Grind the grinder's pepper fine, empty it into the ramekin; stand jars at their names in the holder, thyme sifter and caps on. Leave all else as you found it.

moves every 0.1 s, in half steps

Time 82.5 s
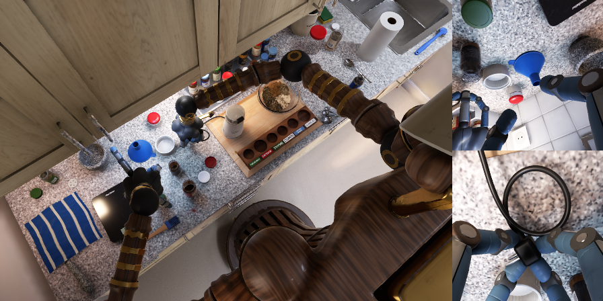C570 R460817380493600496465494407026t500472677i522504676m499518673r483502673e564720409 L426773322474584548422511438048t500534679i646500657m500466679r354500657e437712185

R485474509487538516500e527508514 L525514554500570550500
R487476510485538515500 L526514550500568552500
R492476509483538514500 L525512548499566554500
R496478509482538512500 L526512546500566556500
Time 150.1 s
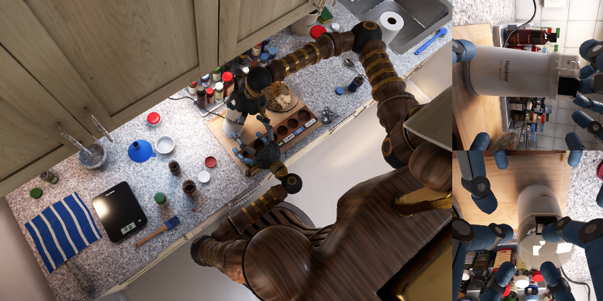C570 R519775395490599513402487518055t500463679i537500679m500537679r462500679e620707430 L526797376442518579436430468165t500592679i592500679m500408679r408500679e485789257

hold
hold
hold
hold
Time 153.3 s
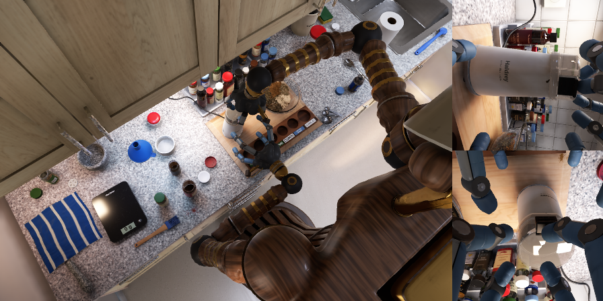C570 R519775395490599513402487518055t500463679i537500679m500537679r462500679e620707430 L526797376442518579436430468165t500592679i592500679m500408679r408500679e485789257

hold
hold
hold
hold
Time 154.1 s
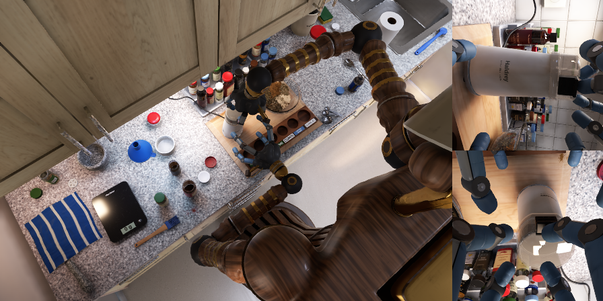C570 R519775395490599513402487518055t500463679i537500679m500537679r462500679e620707430 L526797376442518579436430468165t500592679i592500679m500408679r408500679e485789257

hold
hold
hold
hold
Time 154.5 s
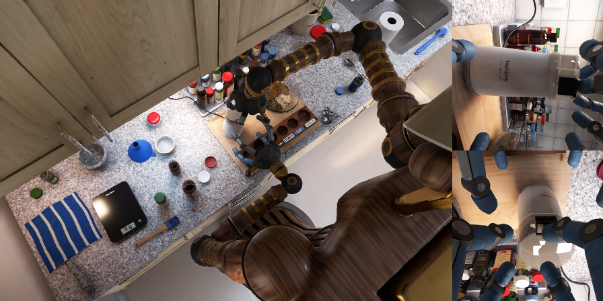C570 R519775395490599513402487518055t500463679i537500679m500537679r462500679e620707430 L526797376442518579436430468165t500592679i592500679m500408679r408500679e485789257

Ri513498503
hold
hold
hold
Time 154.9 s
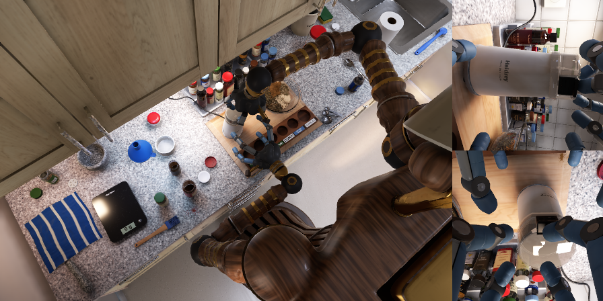C570 R519776395490599513402487518055t500463679i539500678m500537679r462500679e620707430 L526797376442518579436430468165t500592679i592500679m500408679r408500679e485789257

Ri511498504
Ri510498504
hold
hold
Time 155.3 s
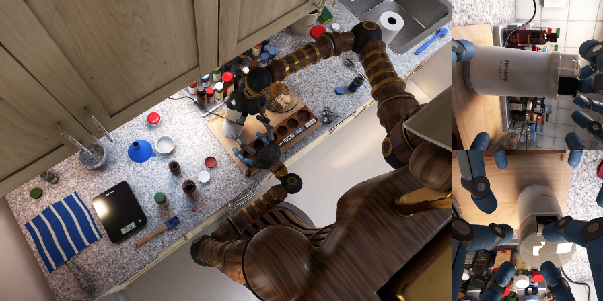C570 R519776395490599513402487518055t500463679i539500678m500537679r462500679e620707430 L526797376442518579436430468165t500592679i592500679m500408679r408500679e485789257

hold
Ri510498505
Ri509497505
hold
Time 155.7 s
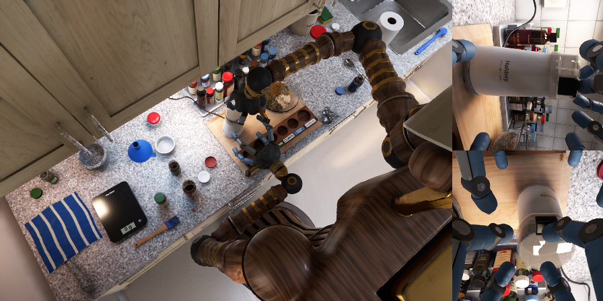C570 R519775395490599513402487518055t500463679i537500679m500537679r462500679e620707430 L526797376442518579436430468165t500592679i592500679m500408679r408500679e485789257

hold
hold
Ri511498504
hold
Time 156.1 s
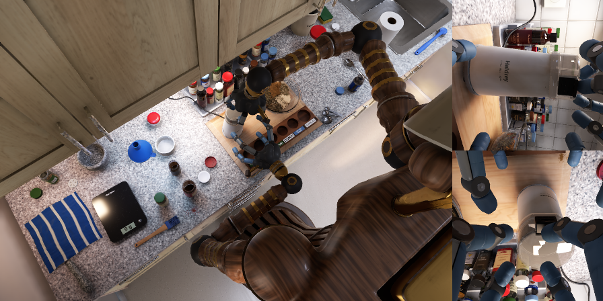C570 R519775395490599513402487518055t500463679i537500679m500537679r462500679e620707430 L526797376442518579436430468165t500592679i592500679m500408679r408500679e485789257

hold
Ri512498504
hold
hold
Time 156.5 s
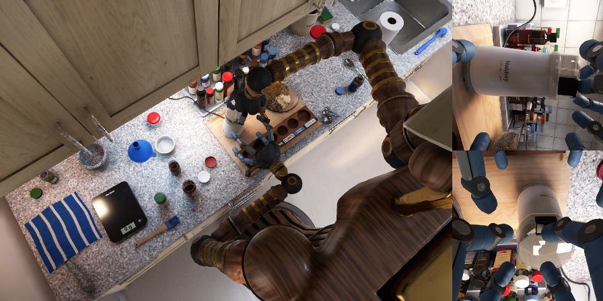C570 R519775395490599513402487518055t500463679i537500679m500537679r462500679e620707430 L526797376442518579436430468165t500592679i592500679m500408679r408500679e485789257

hold
hold
hold
hold
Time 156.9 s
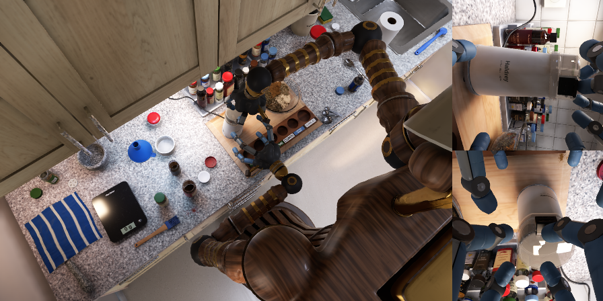C570 R519775395490599513402487518055t500463679i537500679m500537679r462500679e620707430 L526797376442518579436430468165t500592679i592500679m500408679r408500679e485789257

Ri512498503
hold
Ri512498503
hold
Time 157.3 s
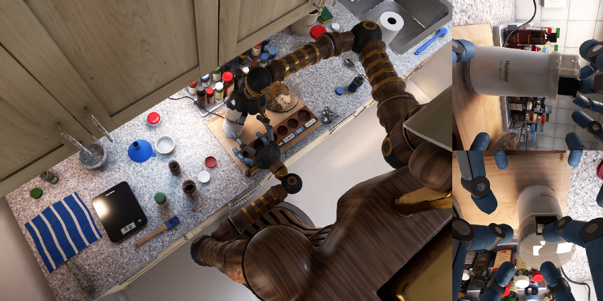C570 R519776395490599513402487518055t500463679i538500678m500537679r462500679e620707430 L526797376442518579436430468165t500592679i592500679m500408679r408500679e485789257

hold
Ri511498504
hold
hold
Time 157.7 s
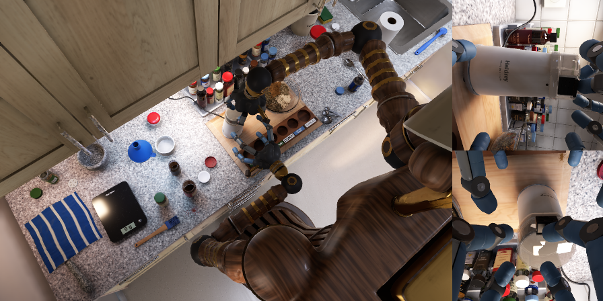C570 R519776395490599513402487518055t500463679i538500678m500537679r462500679e620707430 L526797376442518579436430468165t500592679i592500679m500408679r408500679e485789257

hold
hold
hold
Ri510498505
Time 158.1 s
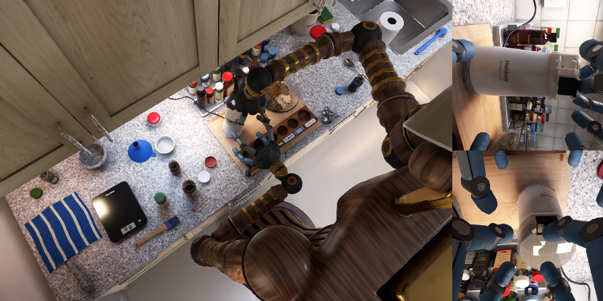C570 R519776395490599513402487518055t500463679i538500678m500537679r462500679e620707430 L526797376442518579436430468165t500592679i592500679m500408679r408500679e485789257

hold
hold
hold
hold
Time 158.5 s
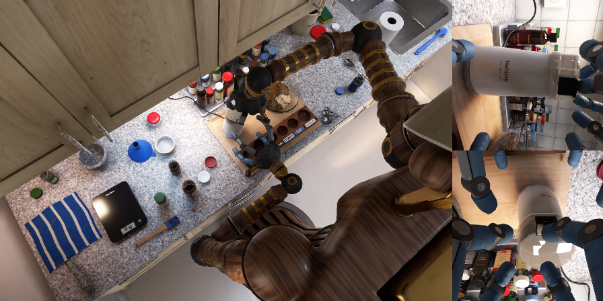C570 R519775395490599513402487518055t500463679i537500679m500537679r462500679e620707430 L526797376442518579436430468165t500592679i592500679m500408679r408500679e485789257

hold
hold
hold
Ri512498504
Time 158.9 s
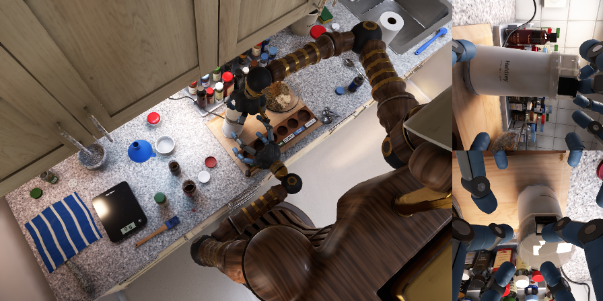C570 R519775395490599513402487518055t500463679i537500679m500537679r462500679e620707430 L526797376442518579436430468165t500592679i592500679m500408679r408500679e485789257

hold
hold
hold
hold
